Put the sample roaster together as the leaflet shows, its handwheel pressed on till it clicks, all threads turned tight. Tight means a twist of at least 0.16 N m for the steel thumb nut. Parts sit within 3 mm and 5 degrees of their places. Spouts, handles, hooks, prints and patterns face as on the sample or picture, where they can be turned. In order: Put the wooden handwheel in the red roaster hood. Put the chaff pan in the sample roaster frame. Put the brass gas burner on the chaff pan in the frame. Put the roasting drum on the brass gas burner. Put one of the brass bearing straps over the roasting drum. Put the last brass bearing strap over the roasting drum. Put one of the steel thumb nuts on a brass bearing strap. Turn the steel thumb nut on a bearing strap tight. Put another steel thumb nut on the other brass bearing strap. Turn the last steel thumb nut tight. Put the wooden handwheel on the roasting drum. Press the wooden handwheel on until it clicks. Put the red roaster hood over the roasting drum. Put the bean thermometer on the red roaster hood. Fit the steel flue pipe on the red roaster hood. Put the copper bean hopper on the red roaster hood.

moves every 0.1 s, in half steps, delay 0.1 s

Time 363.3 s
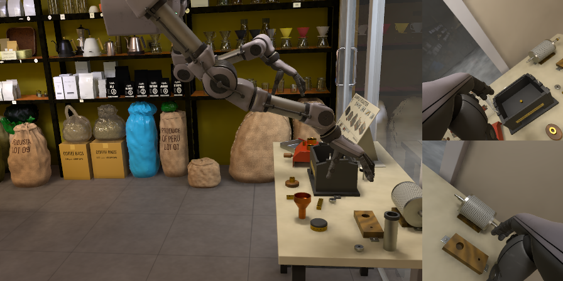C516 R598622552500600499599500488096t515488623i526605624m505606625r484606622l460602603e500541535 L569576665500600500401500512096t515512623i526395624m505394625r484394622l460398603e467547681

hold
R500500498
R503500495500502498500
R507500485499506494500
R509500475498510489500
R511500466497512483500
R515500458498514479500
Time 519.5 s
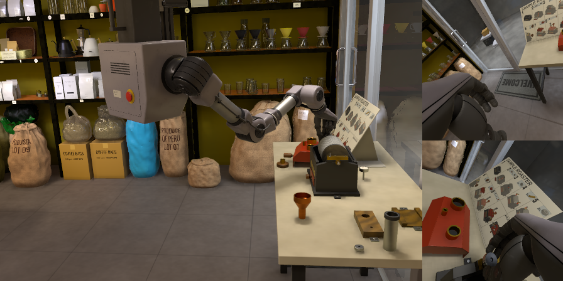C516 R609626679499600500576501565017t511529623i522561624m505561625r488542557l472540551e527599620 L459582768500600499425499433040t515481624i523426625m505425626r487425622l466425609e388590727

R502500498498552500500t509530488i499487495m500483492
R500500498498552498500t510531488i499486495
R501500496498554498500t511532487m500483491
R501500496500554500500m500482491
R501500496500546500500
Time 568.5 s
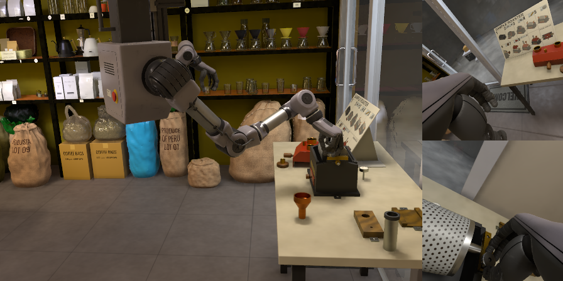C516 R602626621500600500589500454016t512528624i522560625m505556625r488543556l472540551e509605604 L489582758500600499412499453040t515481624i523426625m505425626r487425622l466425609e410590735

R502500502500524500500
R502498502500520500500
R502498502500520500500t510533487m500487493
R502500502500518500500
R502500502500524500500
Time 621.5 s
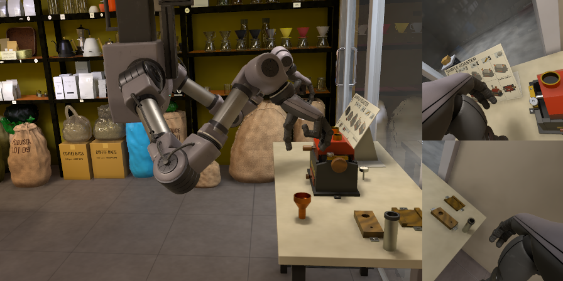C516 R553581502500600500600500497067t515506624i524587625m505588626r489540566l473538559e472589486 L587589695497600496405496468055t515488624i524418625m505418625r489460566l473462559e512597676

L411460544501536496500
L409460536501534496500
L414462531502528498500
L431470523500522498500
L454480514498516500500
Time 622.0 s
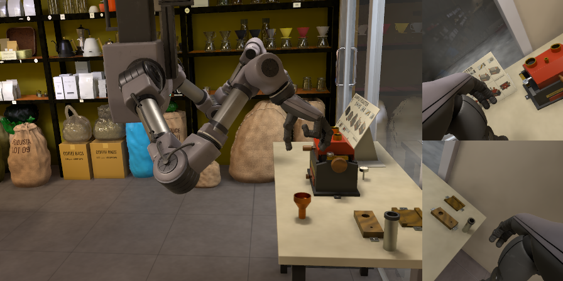C516 R553581502500600500600500497067t515506624i524587625m505588626r489540566l473538559e472589486 L564579706500600502400500498055t515488624i524418625m505418625r489460566l473462559e493596713

L477490505
hold
L502498500
hold
L500500502498500500500
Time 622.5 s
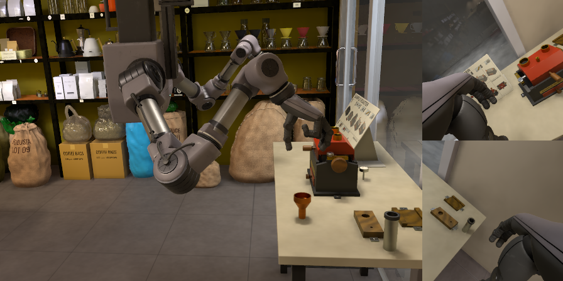C516 R553581502500600500600500497067t515506624i524587625m505588626r489540566l473538559e472589486 L560577707500600501400500504055t515488624i524418625m505418625r489460566l473462559e482588728

hold
B500500502
B500500507
B501499515
B502499524
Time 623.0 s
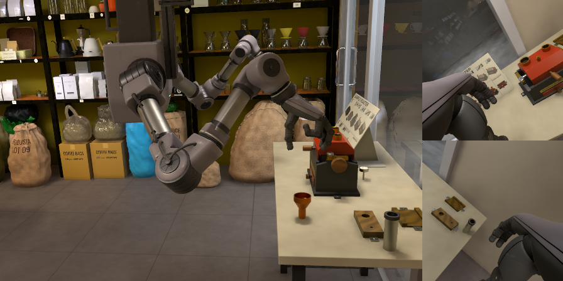C516 R554581504500600500600500498067t515506624i524587625m505588626r489540566l473538559e473589486 L558578708500600500400500502055t515488624i524418625m505418625r489460566l473462559e481587729

B502499532
B502498539
B502498546
B503498553
B503498558
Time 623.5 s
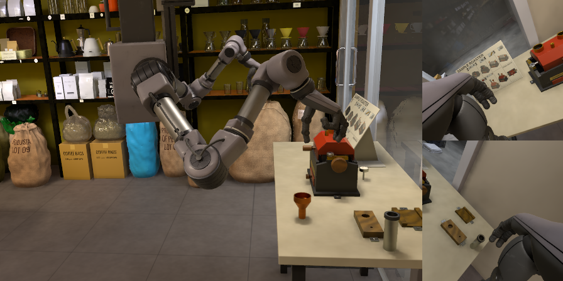C516 R569581521500600500599500512067t515506624i524587625m505588626r489540566l473538559e489589492 L544578724500600500401500488055t515488624i524418625m505418625r489460566l473462559e466587734

B504497565
B504497568
B504497572
B504497578
B505497580
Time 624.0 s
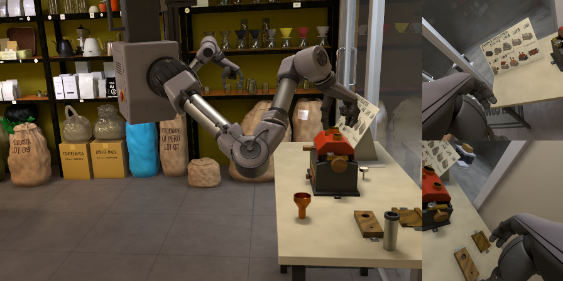C516 R589581557500600500593500537067t515506624i524587625m505588626r489540566l473538559e519589507 L513578747500600500407500463055t515488624i524418625m505418625r489460566l473462559e436587736

B505497581
B505496583
B505496582
B505497583
B504497580
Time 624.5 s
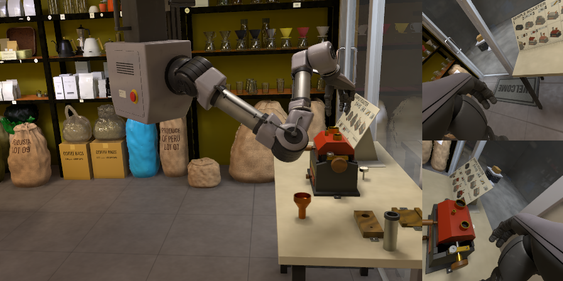C516 R601581606500600499577500564067t515506624i524587625m505588626r489540566l473538559e548589537 L469578763500600500423500436055t515488624i524418625m505418625r489460566l473462559e399587729

B504497577
B504497576
B504497572
B504497568
L500500500 B504497561
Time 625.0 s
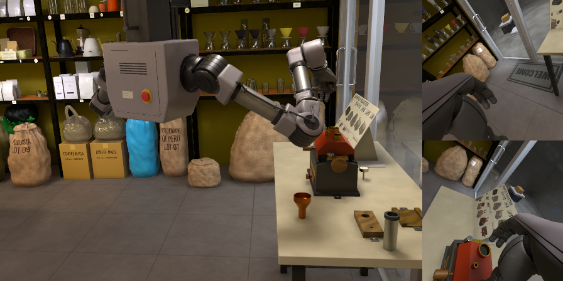C516 R597581652500600499555500583067t515506624i524587625m505588626r489540566l473538559e567589572 L426577765500600500444500417055t515488624i524418625m505418625r489460566l473462559e368587712

B504498557
B503498550
B502498545
B502498536
B502499529
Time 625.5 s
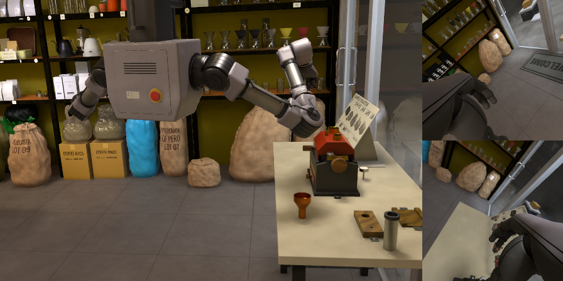C516 R587581682500600500538500593067t515506624i524587625m505588626r489540566l473538559e573589599 L397577760500600500462500408055t515488624i524418625m505418625r489460566l473462559e351587695

B501499520
B500500512
B500500505
hold
hold
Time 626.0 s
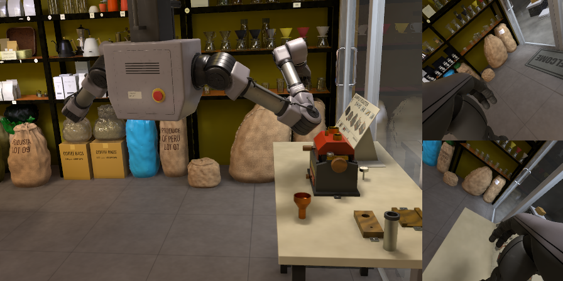C516 R583581690500600500533500595067t515506624i524587625m505588626r489540566l473538559e574589608 L389577757500600500467500406055t515488624i524418625m505418625r489460566l473462559e345587689

hold
hold
hold
R500504500 L500504500
R500518500e500518500 L500518500e500518500
R500534500e501536502 L500534500e501536502
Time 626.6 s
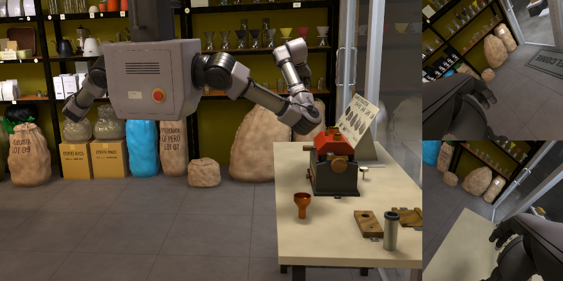C516 R583581690500600500533500594067t515506624i524587625m505588626r489540566l473538559e574589607 L389578757500600500467500406055t515488624i524418625m505418625r489460566l473462559e345588689

R500546500e500546500 L500546500e499546498
R500550500e499544494 L500550500e496544493
R500546500e500542496 L500548500e497542495
R500538500e500538500 L500540500e500538500
R500530500e502534503 L500528500e503534505
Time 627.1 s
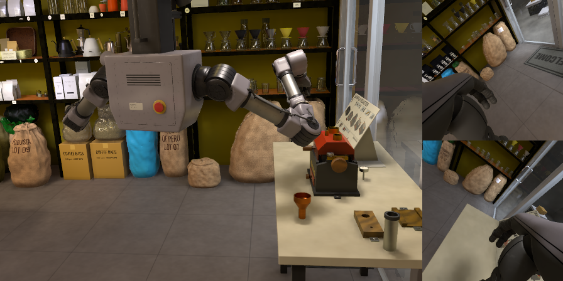C516 R583593690500600500533500595067t515506624i524587625m505588626r489540566l473538559e574600606 L389590757500600500467500406055t515488624i524418625m505418625r489460566l473462559e345599688

R500516500e502526508 L500514500e505524509
hold
hold
R500502500 L500502500
hold
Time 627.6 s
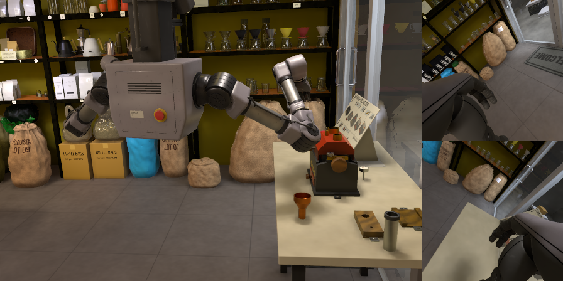C516 R583597690500600500533500594067t515506624i524587625m505588626r489540566l473538559e574605608 L389593757500600500467500406055t515488624i524418625m505418625r489460566l473462559e346604689

R503502501t500501500i500498500m500499500
R520510503500494500500t500505500i500495500m500495500
R541520504500484500500i499495500
R568524503500480500500t500505500i500495500m500495500
R591526502500478500500t500502500i500499500m500498499
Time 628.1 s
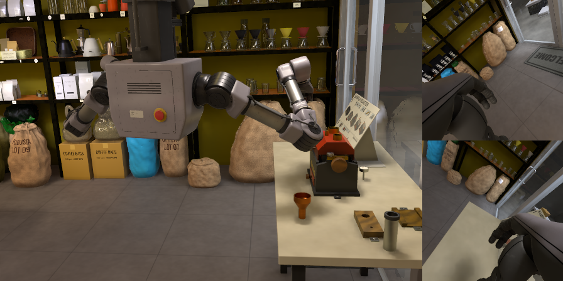C516 R587599690500600499527500596059t515509624i524583625m505584626r489540566l473538559e576602603 L389594757500600500467500406055t515488624i524418625m505418625r489460566l473462559e346604689

R603524500502480499500t500512499i500494500m500494499r500500499l500500499
R608520497502482499500t500502500i500499500m500499500r500500501l500500501
R605518487502484499500t500506500i500496500m500496500r500500499l500500499
R599518477502484499500t500496500i500502500m500501500r500500501l500500501
R591518458500484500500t500497500m500501500
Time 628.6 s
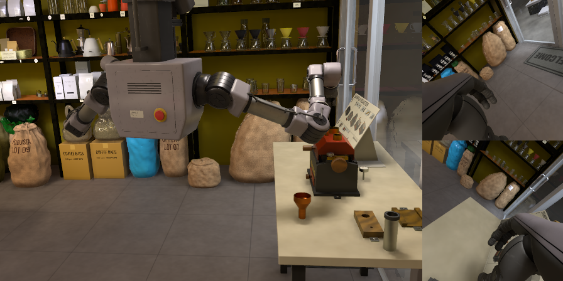C516 R614605689500600500509500600048t515516624i523579625m505579625r489540566l473538559e580595601 L389594757500600500467500406055t515488624i524418625m505418625r489460566l473462559e345604689

R581520443500482500500i500502500
R570520429499482498500
R561522420499484498500
R554534421499484498500
R545548429500486500500
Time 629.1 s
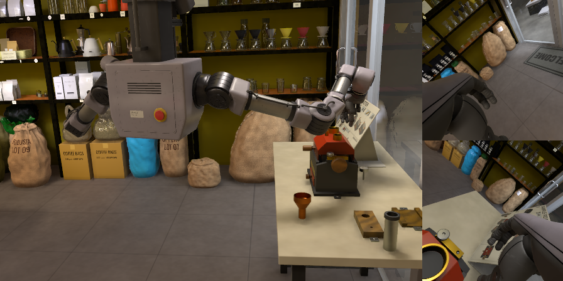C516 R635611673500600500493500600052t515514624i524580625m505580625r489540566l473538560e584586595 L389594757500600500467500406055t515488624i524418625m505418625r489460566l473462559e345604689

R533564445500486500500
R525580454500486500500
R518592462500488500500
R513596470499490498500
R509578479499492498500
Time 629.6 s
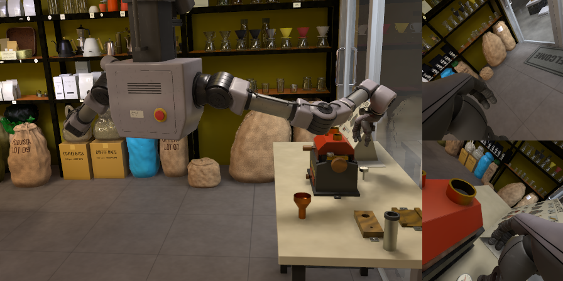C516 R644630658499600500480500598052t515514624i524580625m505580625r489540566l473538560e584586593 L389594757500600500467500406055t515488624i524418625m505418625r489460566l473462559e346604689

R507552487499494498500
R503528494
R501510497500498500500
hold
hold
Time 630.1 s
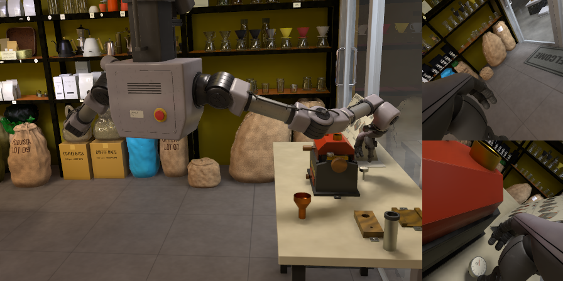C516 R646643654500600500475500597052t515514624i524580625m505580625r489540566l473538560e582590597 L389594757500600500467500406055t515488624i524418625m505418625r489460566l473462559e346604689

hold
hold
R502500499
R502498499
hold
hold
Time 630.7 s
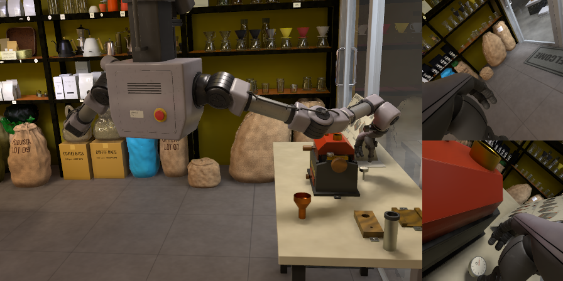C516 R646642654500600500475500597052t515514624i524580625m505580625r489540566l473538560e582590598 L389594757500600500467500406055t515488624i524418625m505418625r489460566l473462559e346604689

hold
R500520500
R500538500
R500546500
R500542500
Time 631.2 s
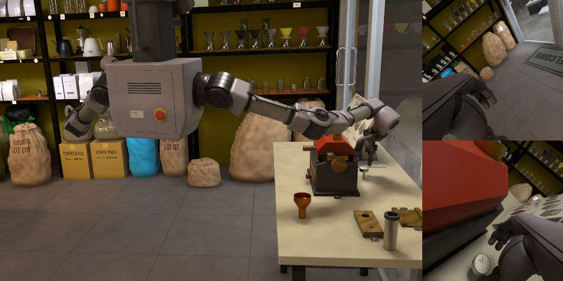C516 R646648654500600500475500597052t515514624i524580625m505580625r489540566l473538560e582592600 L389594757500600500467500406055t515488624i524418625m505418625r489460566l473462559e346604689

R500534500
R500528500
hold
hold
R501500502
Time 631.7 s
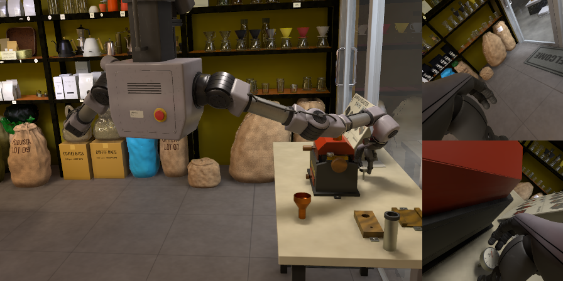C516 R646655654500600500475500597052t515514624i524580625m505580625r489540566l473538560e581594605 L389594757500600500467500406055t515488624i524418625m505418625r489460566l473462559e346604689

hold
R500500500
Rt500502500i500498500m500498500
Rt500506500i500495500m500495500
hold
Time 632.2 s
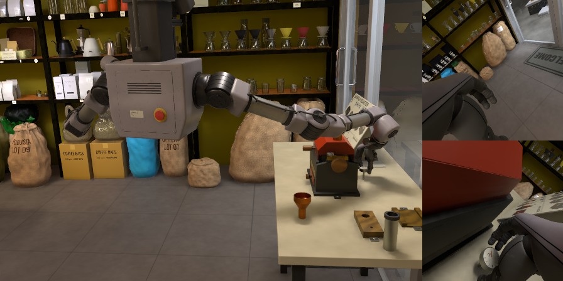C516 R646655654500600500475500597050t515514624i523579625m505579625r489540566l473538560e581594605 L389594757500600500467500406055t515488624i524418625m505418625r489460566l473462559e346604689

Rt500505500i500495500m500495500
Rt500504500i500495500m500495500
Rt500503500i500495500m500495500
Rt500503500i500495500m500495500
Rt500504500i500495500m500495500
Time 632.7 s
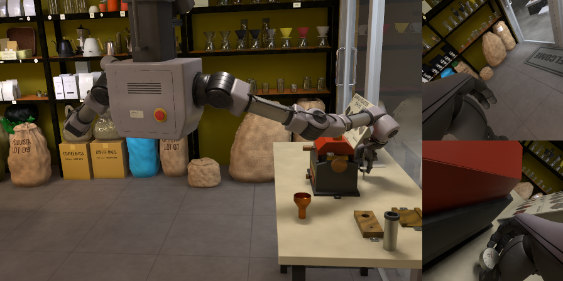C516 R646655654500600500475500597035t515521624i523571625m505571625r489540566l473538560e581594605 L389594757500600500467500406055t515488624i524418625m505418625r489460566l473462559e346604689

Rt500504500i500495500m500495500
Rt499500500i500499500m500499500
Rt500507499i500497499m500498499r500500499l500500499
Rt501514497i500495499m500495498r500500497l500500497
Rt502518495i499492498m500493497
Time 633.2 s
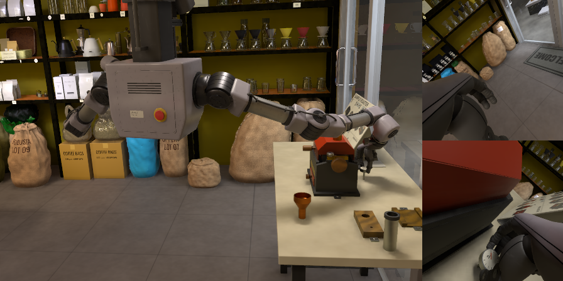C516 R646655654500600500475500597031t515523624i522568625m505568625r489540566l473538559e581594605 L389594757500600500467500406055t515488624i524418625m505418625r489460566l473462559e346604689

Rt502517496m500492497r500500497
Rt502517496i499490498m500490497r500500497l500500498
Rr500500497l500500498
Rr500500497l500500498
R500498500m500491497r500500497l500500498
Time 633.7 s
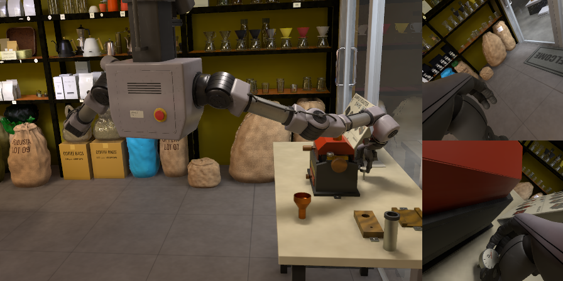C516 R646655654500600500475500597029t515524624i522568626m505567625r489540561l473538555e581594605 L389594757500600500467500406055t515488624i524418625m505418625r489460566l473462559e346604689

R500484500
R500466500r500501498l500501498
R498444505
R497426515500502500500
R494414531r500501498l500501498
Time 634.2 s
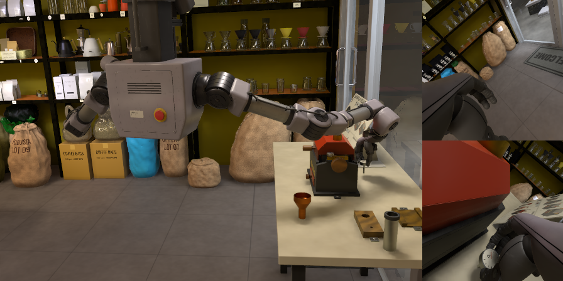C516 R646645655500600500475500597029t515524624i522568626m505567625r488541558l473539553e582592600 L389594757500600500467500406055t515488624i524418625m505418625r489460566l473462559e346604689

R489406545500504500500
R488402552500504500500
R487402555500504500500r500502499l500501499
R485408559501506502500
R479420560501506502500
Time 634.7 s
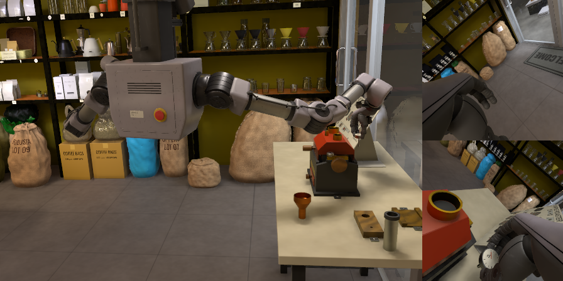C516 R643620668501600500479500598029t515524624i522568626m505567625r488543555l472540551e583587603 L389594757500600500467500406055t515488624i524418625m505418625r489460566l473462559e346604689

R461448570500508500500
R444474575500514500500
R423494559500516500500
R409504537500516500500
R400522515500514500500
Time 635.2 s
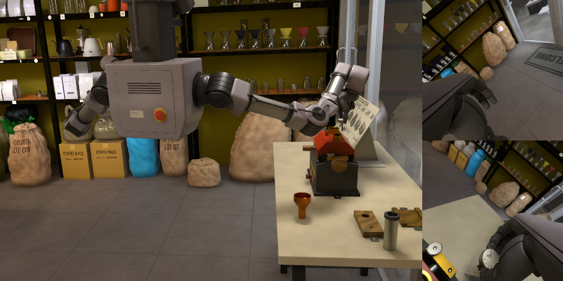C516 R628610685501600500490500600029t515524624i522568626m505567625r488543555l472540550e581591609 L389594757500600500467500406055t515488624i524418625m505418625r489460566l473462559e346604689

R404538496501510502500
R410552486501508502500
R420558480501506502500
R437550482501504502500
R455536489
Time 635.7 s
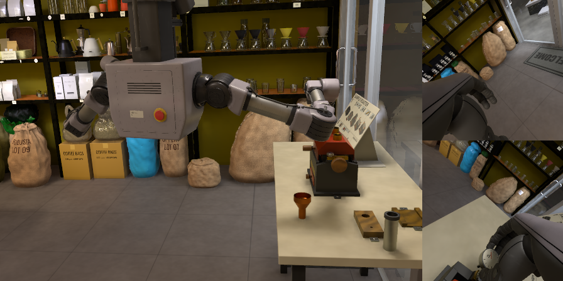C516 R604621683501600499499501600029t515524624i522568626m505567625r488543555l472540550e582589584 L389594757500600500467500406055t515488624i524418625m505418625r489460566l473462559e346604689

R479518496
R495506498501500502500
hold
hold
hold
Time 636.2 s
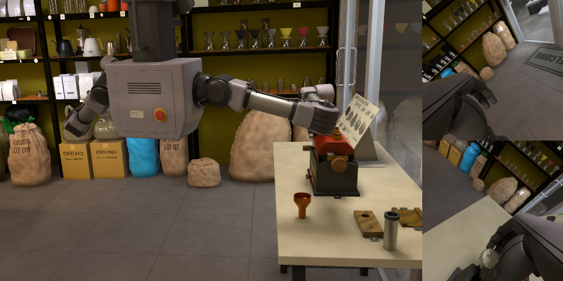C516 R600625682500600500500500600029t515524624i522568626m505567625r488543555l472540550e582582579 L389594757500600500467500406055t515488624i524418625m505418625r489460566l473462559e346604689

hold
R499496498 L500496500
R499488498e500488500 L500488500e500486500
R500474500e498476501 L500474500e499472498
R502460499e500462500 L500460500e499460498
R500452500e502452499 L500452500e502456503
